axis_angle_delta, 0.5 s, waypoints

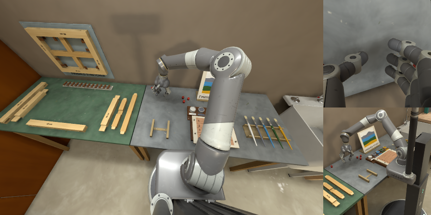R 639 171 113, 4 6 -100, 49 87 7, 35, tips 0 -30 175, 30 28 178, 0 29 178, -30 29 178. Base. Camera 14 159 777, 58 1 -81, 2 -100 0

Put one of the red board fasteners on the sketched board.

position: -0.1 -0.2 0.1; rotation: 0.60 -0.80 0.04 0.2; gripper: 3.5; thumb: 0.0 0.0 0.0; index: 0.0 0.0 0.0; middle: 0.0 0.0 0.0; ring: 0.0 0.0 0.0
base: 2.2 0.0 1.0
